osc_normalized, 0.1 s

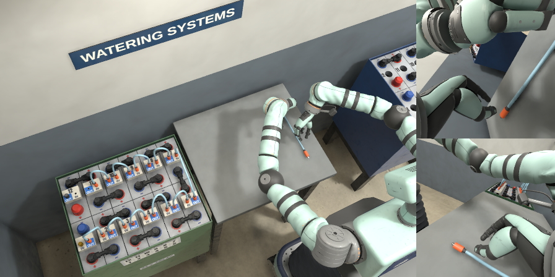R 505 9 922, -48 0 -88, 5 100 -2, 5, tips 13 26 105, 13 52 106, 5 37 62. L 663 6 921, 39 -8 -92, -2 100 -9, 5, tips 13 -27 104, 13 -52 106, 5 -36 62. Base. Camera 23 704 2394, 39 -21 -90, -43 -90 2

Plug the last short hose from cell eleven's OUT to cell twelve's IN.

[-0.013, -0.007, -0.048, -0.009, 0.020, 0.005, 0.88, 0.000, 0.000, 0.000, 0.000, 0.000, 0.000, 0.000, 0.000, 0.000, -0.007, -0.010, -0.046, 0.024, -0.032, -0.018, 0.88, 0.000, 0.000, 0.000, 0.000, 0.000, 0.000, 0.000, 0.000, 0.000, 0.000, 0.000, 0.000]
